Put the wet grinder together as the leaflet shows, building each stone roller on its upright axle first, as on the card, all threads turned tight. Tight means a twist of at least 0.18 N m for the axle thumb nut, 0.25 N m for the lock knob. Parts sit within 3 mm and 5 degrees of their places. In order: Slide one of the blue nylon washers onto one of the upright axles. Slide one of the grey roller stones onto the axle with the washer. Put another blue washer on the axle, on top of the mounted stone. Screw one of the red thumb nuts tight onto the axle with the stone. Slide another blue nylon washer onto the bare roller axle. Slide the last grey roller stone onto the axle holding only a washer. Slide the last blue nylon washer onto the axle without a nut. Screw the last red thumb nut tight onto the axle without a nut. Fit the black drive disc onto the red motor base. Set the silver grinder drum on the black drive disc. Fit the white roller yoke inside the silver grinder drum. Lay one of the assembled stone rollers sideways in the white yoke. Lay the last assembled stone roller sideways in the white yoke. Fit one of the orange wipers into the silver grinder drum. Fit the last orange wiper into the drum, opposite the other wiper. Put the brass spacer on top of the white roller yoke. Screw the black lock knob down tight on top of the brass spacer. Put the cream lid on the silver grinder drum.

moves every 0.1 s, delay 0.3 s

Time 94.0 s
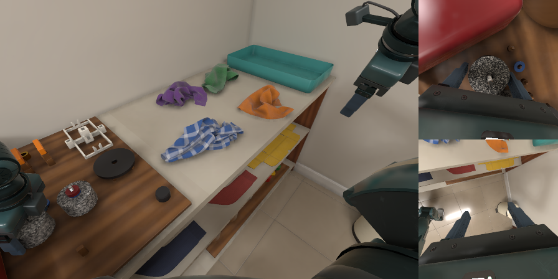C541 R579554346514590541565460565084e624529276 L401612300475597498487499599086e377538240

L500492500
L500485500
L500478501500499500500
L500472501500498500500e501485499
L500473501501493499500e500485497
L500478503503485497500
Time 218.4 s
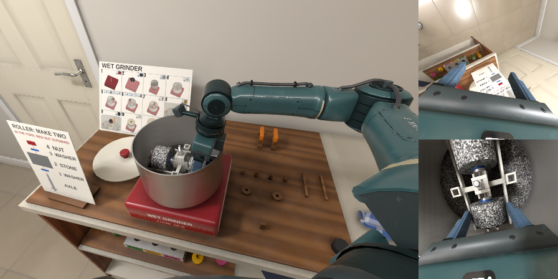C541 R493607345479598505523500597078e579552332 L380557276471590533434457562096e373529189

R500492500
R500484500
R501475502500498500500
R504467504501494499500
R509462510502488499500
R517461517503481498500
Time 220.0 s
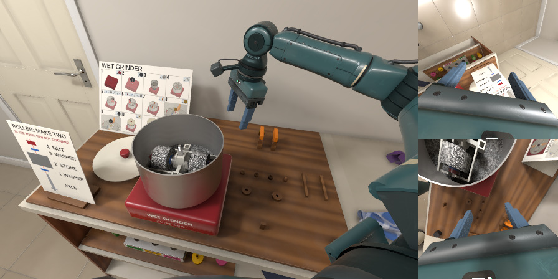C541 R522586371486599505462490592067e591543326 L380557276471590533434457562096e373529189

R543531532506480493500
R543532531506479493500
R541534530506477492500e498505501
R540535529506474491500
R535534526505473490500
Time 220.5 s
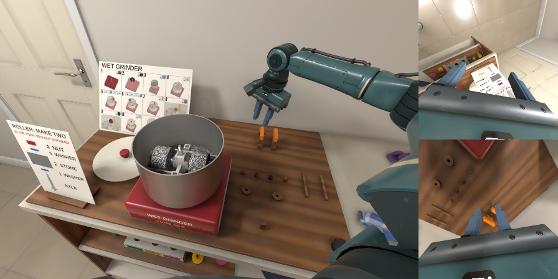C541 R545602389493599510432488573030e594547323 L380557276471590533434457562096e373528189

R528532522504474490500
R518525516504479492500
R509515509502487495500
R503507503501494498500
R500502501
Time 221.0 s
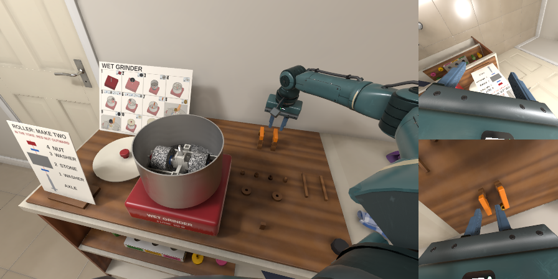C541 R565620403503598518406496535030e591552325 L380558276471590533434457562096e373529189

hold
hold
hold
hold
R500502501500499500500
R500505502
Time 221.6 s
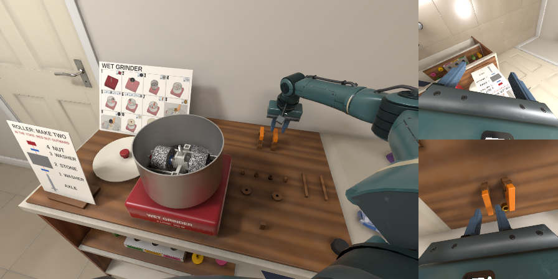C541 R567624405505598520403500523030e590553325 L380558276471590533434457562096e373529189

R500509502
R499512503
R500513503
R500512502
R501508502
R500504501
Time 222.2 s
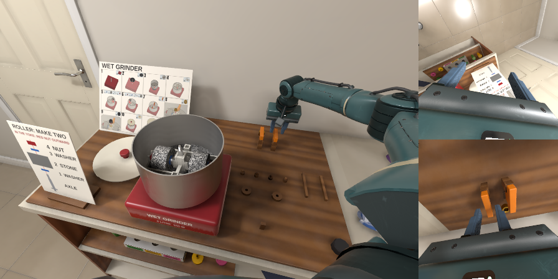C541 R567628406504598520403500522030e588555326 L380558276471590533434457562096e373529189

R500502500
hold
R500500500500500500470
hold
hold
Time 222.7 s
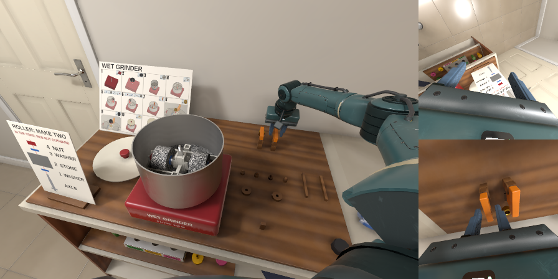C541 R567631407504598520403500522030e586557327 L380558276471590533434457562096e373529189

hold
hold
hold
hold
hold
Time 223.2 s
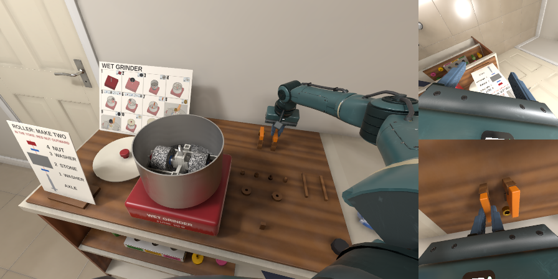C541 R567631407504598520403500522013e586557327 L380558276471590533434457562096e373529189

R500499500
R500496500
R500490500
R500483500
R500478500
R499474500
R499470500
R495465498
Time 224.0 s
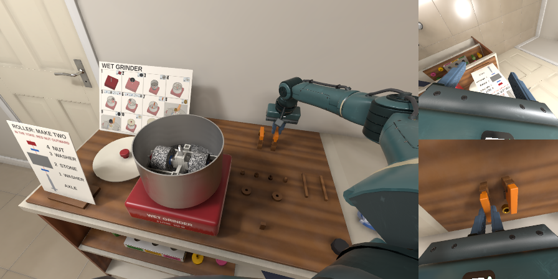C541 R567628407504598520403500522013e587555326 L380558276471590533434457562096e373529189

R487461494499500501500e506484498
R477459490498500501500e503483499
R466460485498499502500
R458462481497497502500
R453465479497496501500
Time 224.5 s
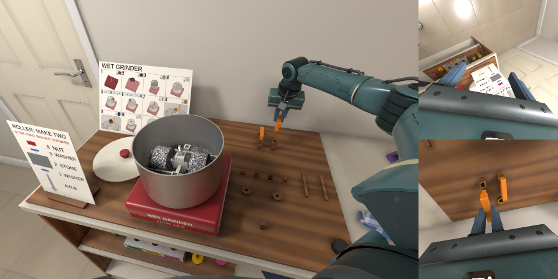C541 R565611406504598520403499523013e591549325 L380558276471590533434457562096e373529189

R450467478497495501500
R450469476498494501500
R451470475499494502500e487490508
R450470474499494501500e484488509 Le500501501
R450471473499494501500e481489509
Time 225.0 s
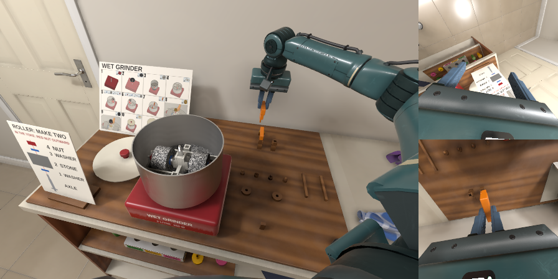C541 R543591396501599516402498517013e588543328 L380558276471590533434457562096e373529189

R450473473499495501500e477490510
R450475472499495502500
R449480471
R448485472
R451498476501502499500
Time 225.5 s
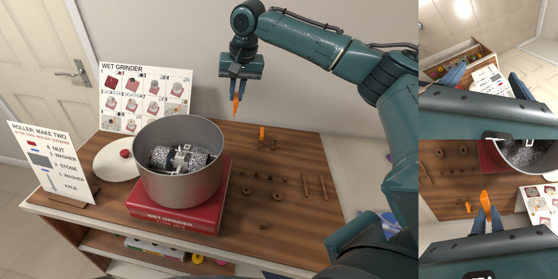C541 R517575382497599515400496507013e579538332 L380558276471590533434457562096e373529189

R456512482502506498500
R466528492503511497500e471506505
R477538500504513497500e475509504
R488541503504510497500 Le500501500
R495538502502505498500
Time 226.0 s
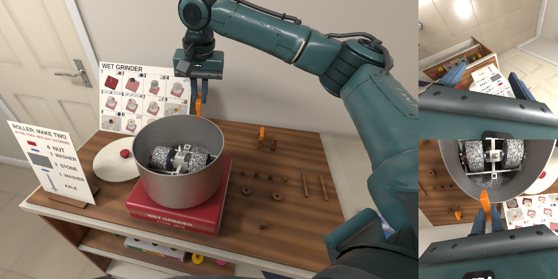C541 R491572369498599516400497508013e562536337 L380558276471590533434457562096e373529189

R499532501501502500500
R500525500
R501517500
R500508500
R500503500
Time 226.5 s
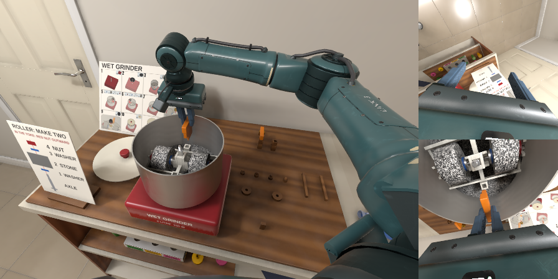C541 R484590369505598520403500522013e554543338 L380558276471590533434457562096e373529189

hold
hold
hold
hold
hold
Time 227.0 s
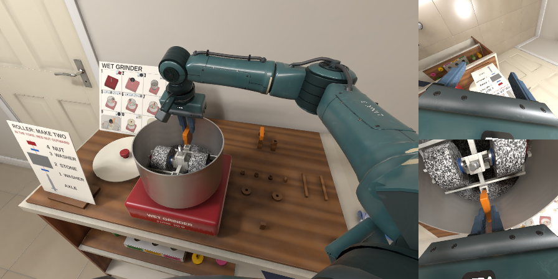C541 R484596369504598520403500522013e555545338 L380558276471590533434457562096e373529189

hold
R500501500501500500500
R500503500
R501507500501500499500e500500500
R501509501501500499500
R500511500501500500500
R500512500
R500511500
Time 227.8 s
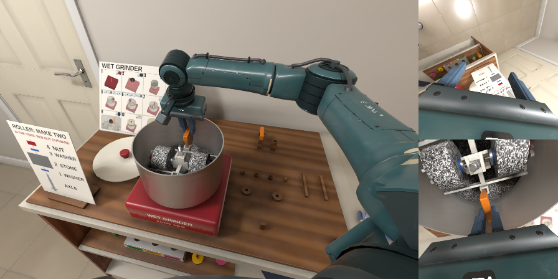C541 R485598369505597522403500522013e555545338 L380558276471590533434457562096e373529189

R500509500
R500506500
R500503500
hold
hold
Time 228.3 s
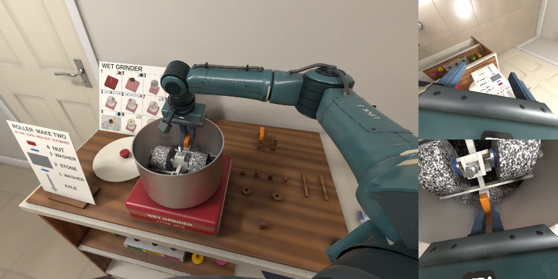C541 R484603369505597522403500522013e555548338 L380558276471590533434457562096e373529189

R500500500500500500513
hold
hold
hold
hold
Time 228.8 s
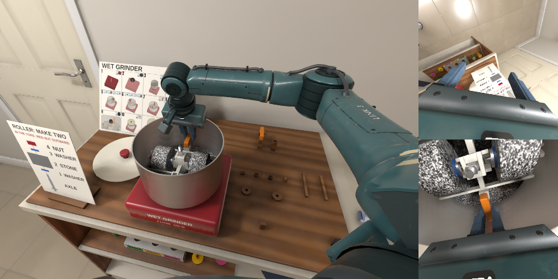C541 R484603369505597522403500522019e555548338 L380558276471590533434457562096e373529189

R500498500
R500493500
R501487500500501500500
R503478499499507502500
R507468497498515504500
R514462499498524507500
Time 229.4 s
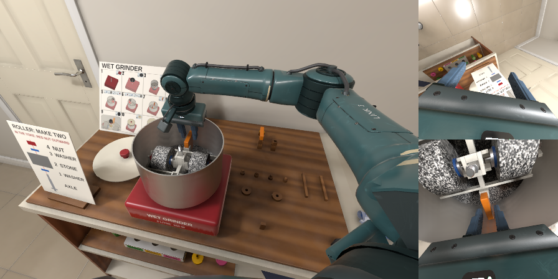C541 R485601369505597522403500522026e555548338 L380558276471590533434457562096e373529189

R522463503498533508500e520485498
R530471510498540509500e523488496
R535483516498544508500e525495495
R539497521498546508500e525502494
R540508524499546507500e525506493
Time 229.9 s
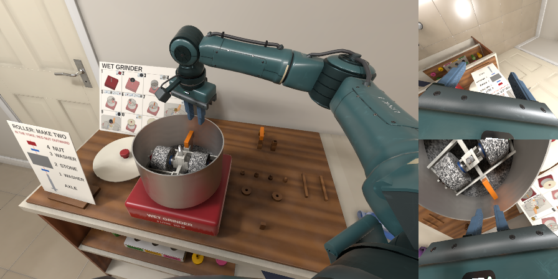C541 R492585370503598518420491559026e560542337 L380558276471590533434457562096e373529189

R540516525500546506500e522509493
R539523525500546506500e520509493
R539527524501546506500
R539530524501546506500
R539531523502546506500
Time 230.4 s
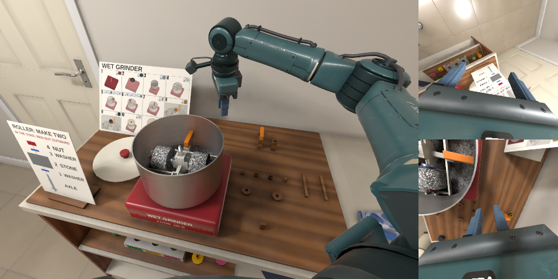C541 R512586381502599514492486599026e573543334 L380558276471590533434456562096e373529189

R539532523502546506500
R538532522503545506500
R538532521503545506500
R536533520504545506504
R534534519505546507500e505510496
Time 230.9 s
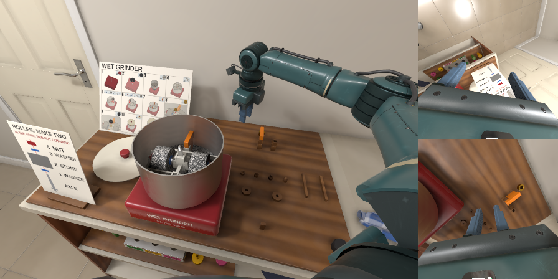C541 R533603394503599514569488571026e581549331 L380558276471590533434457562096e373529189

R528532517505542507500e502507498
R522528514504537506500e499508498
R513520509503527505500
R507512505502516503500
R503505502502508501500
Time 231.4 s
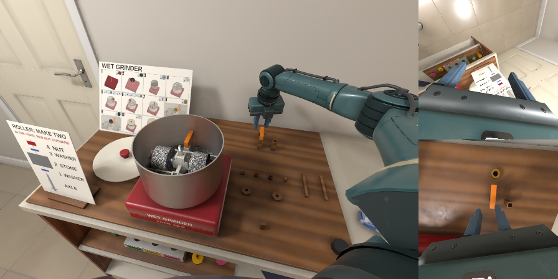C541 R550620404504598518600496499030e584554328 L380558276471590533434457562096e373529189

hold
hold
R500500500
hold
hold
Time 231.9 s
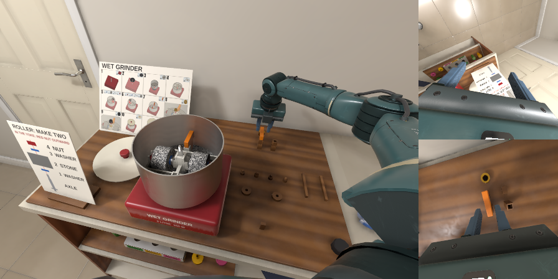C541 R553624406505598520597500477030e584557328 L380558276471590533434457562096e373529189

R500502501
R500505501
R500509502
R500512502
R500513503
R501512502
R501508501
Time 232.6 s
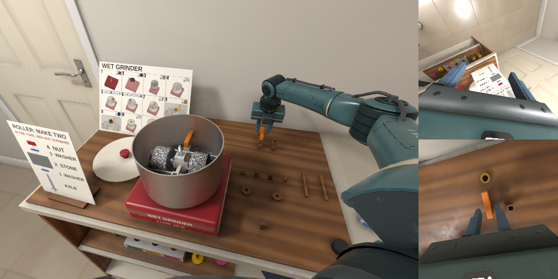C541 R553627406505598520597500477030e583558328 L380558276471590533434457562096e373529189

R500504501500499500500
hold
hold
R500500500
R500500500500500500470
